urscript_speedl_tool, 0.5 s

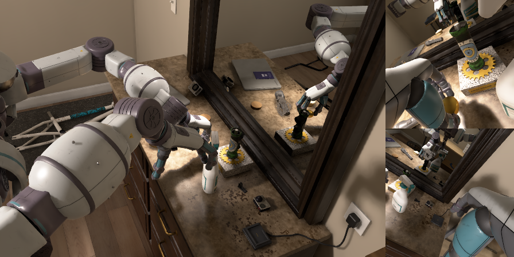R 10 728 673, 0 100 0, 93 0 38, 119, tips 21 -14 152, 30 130 154, 6 130 155. L 82 1064 1123, 2 100 2, -76 3 -65, 37, tips 22 -28 153, 30 -84 154, 5 -85 155. Base. Camera 2052, 4 66 75, 100 -5 0

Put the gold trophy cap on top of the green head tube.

speedl(in_tool([0.000, 0.000, 0.000, 0.00, 0.00, 0.00]), a=5) # right
rq_move(0) # right
set_thumb([0.000, 0.000, 0.000]) # right
set_index([0.000, 0.000, 0.000]) # right
set_middle([0.000, 0.000, 0.000]) # right
speedl(in_tool([0.055, -0.052, -0.208, 0.01, -0.02, -0.51]), a=5) # left
rq_move(208) # left
set_thumb([0.000, 0.000, 0.000]) # left
set_index([0.000, 0.000, 0.000]) # left
set_middle([0.000, 0.000, 0.000]) # left
set_base([0.000, 0.000, 0.000])
